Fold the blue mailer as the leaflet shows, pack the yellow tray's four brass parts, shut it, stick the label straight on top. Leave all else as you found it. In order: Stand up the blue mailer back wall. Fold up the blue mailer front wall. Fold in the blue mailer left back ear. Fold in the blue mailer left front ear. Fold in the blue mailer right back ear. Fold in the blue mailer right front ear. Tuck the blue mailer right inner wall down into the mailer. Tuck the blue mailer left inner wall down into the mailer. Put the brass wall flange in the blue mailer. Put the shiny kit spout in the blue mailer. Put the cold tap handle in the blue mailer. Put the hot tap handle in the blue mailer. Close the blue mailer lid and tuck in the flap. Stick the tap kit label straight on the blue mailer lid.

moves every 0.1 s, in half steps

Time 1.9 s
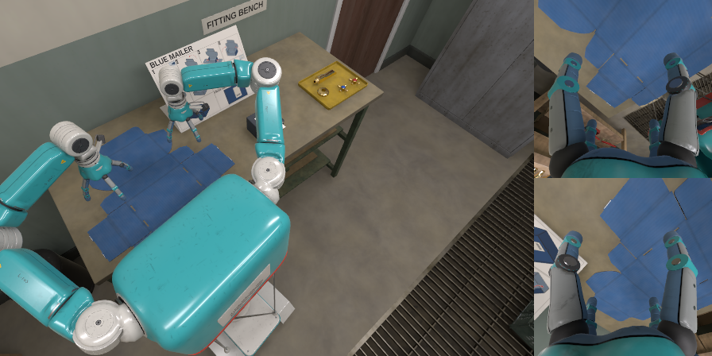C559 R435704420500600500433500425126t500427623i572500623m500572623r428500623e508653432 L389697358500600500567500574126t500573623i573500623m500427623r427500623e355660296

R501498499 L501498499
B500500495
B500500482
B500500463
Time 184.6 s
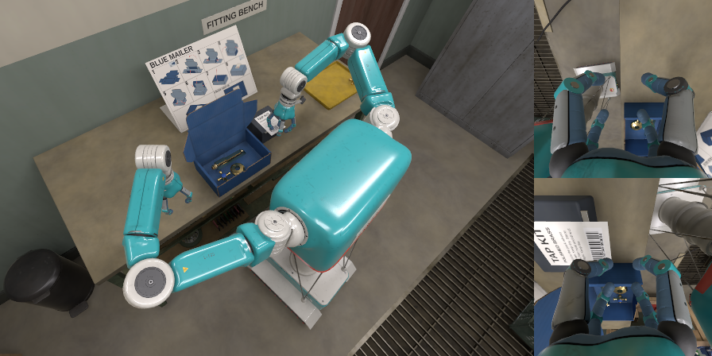C559 R525714434485598488493487401041t500473624i527500623m500527623r473500623e589654486 L439700347500600500400500510068t500541623i540500623m500460623r460500623e449657276

R577500573503494497500e607512519
R574500576503492497500e609506509
R574502579504492496500e606506501
R574502576504494496500
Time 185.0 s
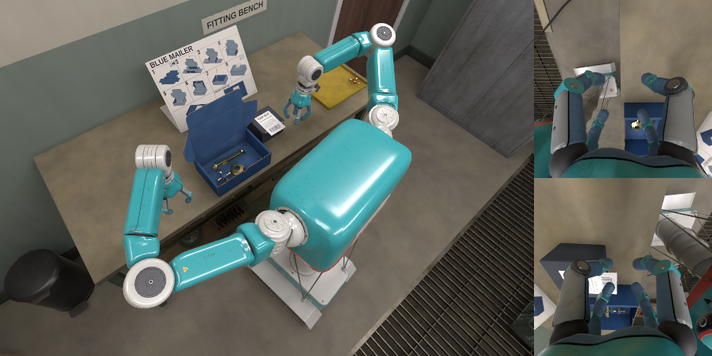C559 R541715451488599490498489401041t500473624i527500623m500527623r473500623e613656488 L439700347500600500400500510068t500541623i540500623m500460623r460500623e449657276

R574500576503494497500
R574500579503494497500
R574502579504494496500
R573502577504494496500
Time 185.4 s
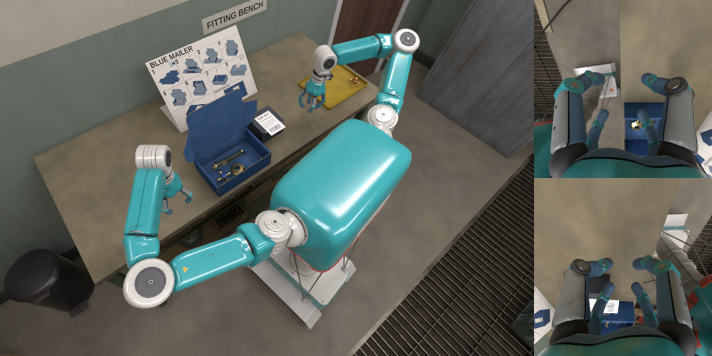C559 R557715468491599491502492400041t500473624i527500623m500527623r473500623e634658484 L439700347500600500400500510068t500541623i540500623m500460623r460500623e449657276

R573500577504494496500
R573500577506494497500
R573502577504492499500
R576502577503492497500
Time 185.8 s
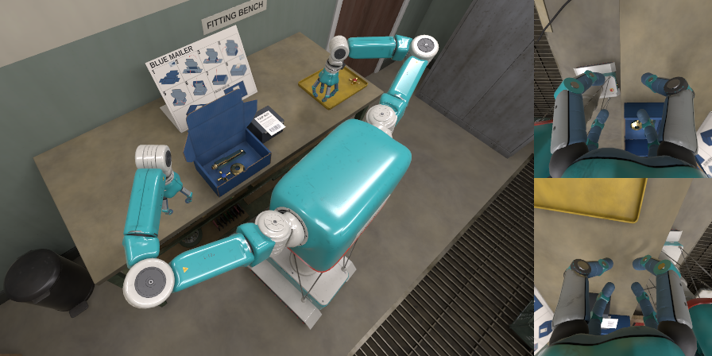C559 R573716485493600494506494400041t500473624i527500623m500527623r473500623e649658477 L439700347500600500400500510068t500541623i540500623m500460623r460500623e449657276

R576502577504494496500
R573500577504494496500
R573500577504494496500
R574502579506492497500
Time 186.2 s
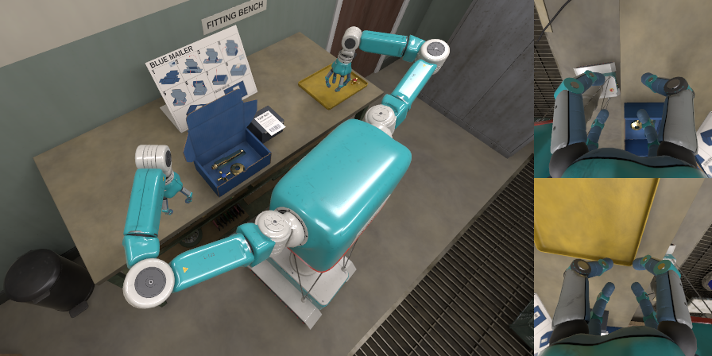C559 R587717500495600495510496401041t500473624i527500623m500527623r473500623e656658471 L439700347500600500400500510068t500541623i540500623m500460623r460500623e449657276

R574502579506492497500
R574500579504494496500
R574500579503494497500
R574502579504494499500
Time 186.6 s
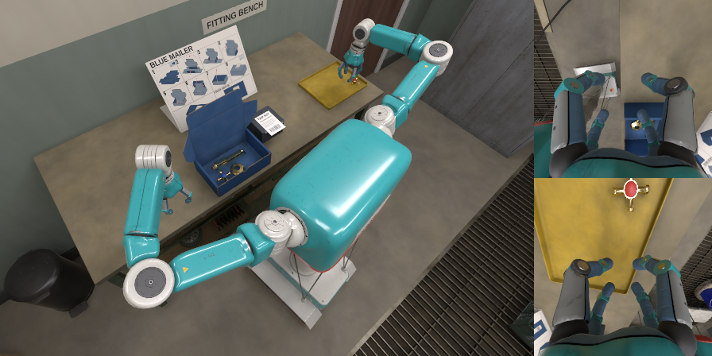C559 R605718520498600498516498401041t500473624i527500623m500527623r473500623e658658469 L439700347500600500400500510068t500541623i540500623m500460623r460500623e449657276

R573506577506494497500
R567510571504494496500
R546526547503494497500
R522538521
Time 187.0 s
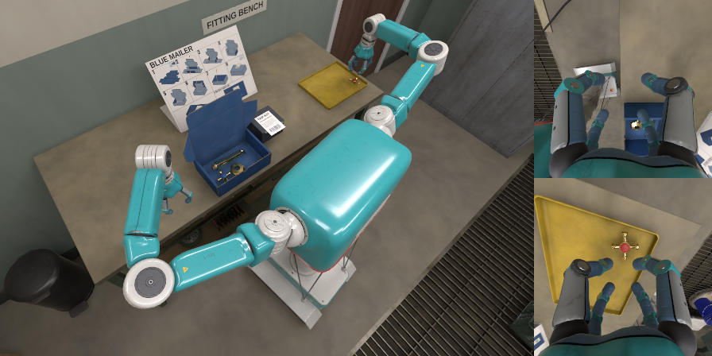C559 R618721534499600500520500402041t500473624i527500623m500527623r473500623e656659472 L439700347500600500400500510068t500541623i540500623m500460623r460500623e449657276

R505526506
R501508501
hold
hold
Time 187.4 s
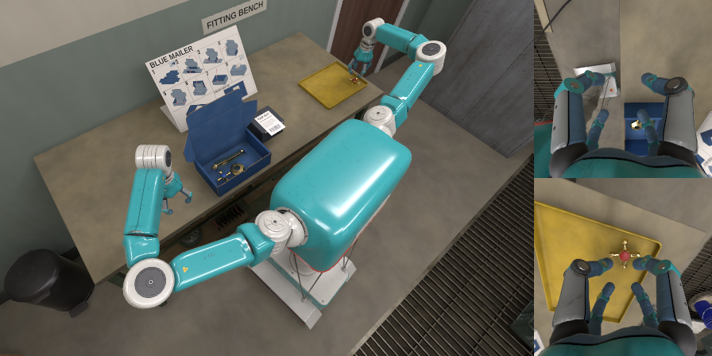C559 R619725535499600500520500402041t500473624i527500623m500527623r473500623e655660472 L439700347500600500400500510068t500541623i540500623m500460623r460500623e449657276

hold
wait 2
R501494499
hold
hold
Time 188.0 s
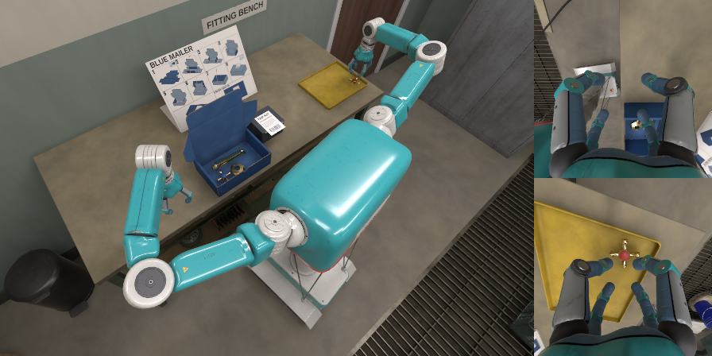C559 R619724535499600500520500402041t500473624i527500623m500527623r473500623e656660472 L439700347500600500400500510068t500541623i540500623m500460623r460500623e449657276

hold
R499518499500502500500
R500538497
R501544499500502500500
R501540499
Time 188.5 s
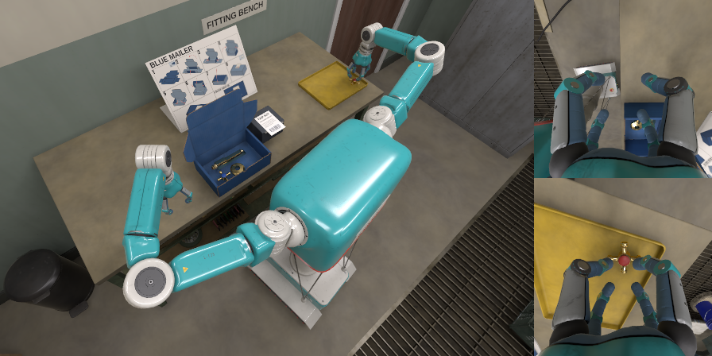C559 R619731535500600500519500402041t500473624i527500623m500527623r473500623e655661473 L439700347500600500400500510068t500541623i540500623m500460623r460500623e449657276

R500536500
R500532500
R500530500
R501528499
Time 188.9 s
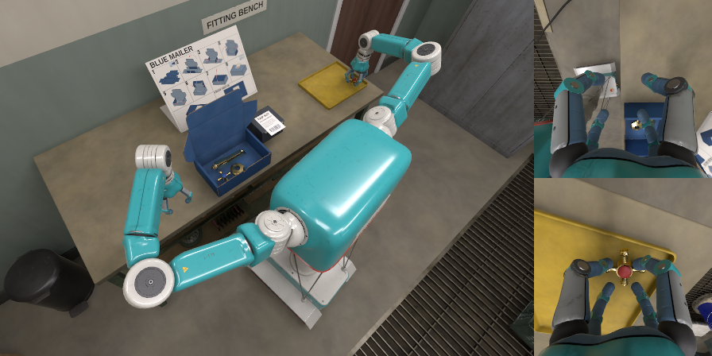C559 R619738535500600500519500402041t500473624i527500623m500527623r473500623e654662474 L439700347500600500400500510068t500541623i540500623m500460623r460500623e449657276

R501516499
hold
Rt500506500i496500500m500495500r506500500
R500502500
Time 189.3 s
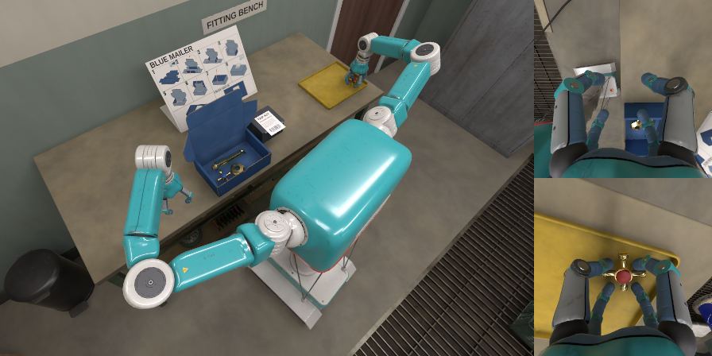C559 R619741535500600500519500402038t500474624i526500623m500526623r474500623e654663475 L439700347500600500400500510068t500541623i540500623m500460623r460500623e449657276

Rt500506499i496500500
Rt500506499i496500500m500495500r506500499
Rt500506499i496500500m500495500r506500499
Rt500505500i496500500r505500500
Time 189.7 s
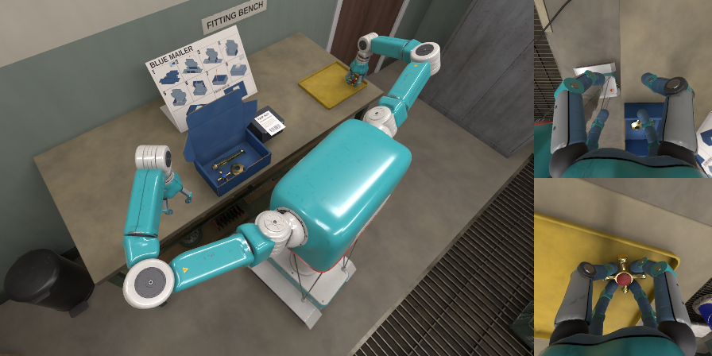C559 R619741535500600500519500402027t500481623i522500623m500521623r480500623e654663475 L439700347500600500400500510068t500541623i540500623m500460623r460500623e449657276

Rt500504500i496500500m500496500r504500500
Rt500499500i501500500m500496500r504500500
Rm500496500r505500500
Rm500501500r505500500
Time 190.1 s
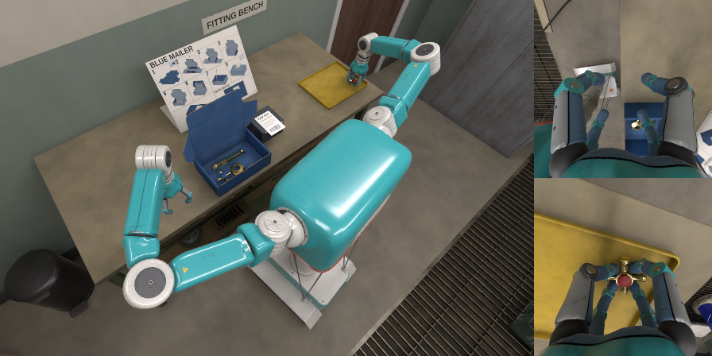C559 R619741535500600500519500402021t500483623i520500623m500517623r485500623e654663475 L439700347500600500400500510068t500541623i540500623m500460623r460500623e449657276

Rt500504499i496500499m500496499r504500498
Rt500511496i486500495m500488494r512500493
Rt500516492i478500489m500479488r520500487
Rt500516491i477500488m500477486r522500485
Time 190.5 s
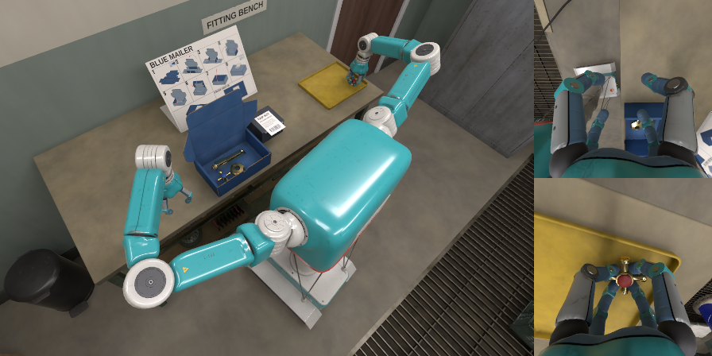C559 R619741535499600500519500402017t500485623i519500622m500515622r488500622e654663475 L439700347500600500400500510068t500541623i540500623m500460623r460500623e449657276

R501494499i478500488
R501482499m500479487r521500486
R500464500
R500446497
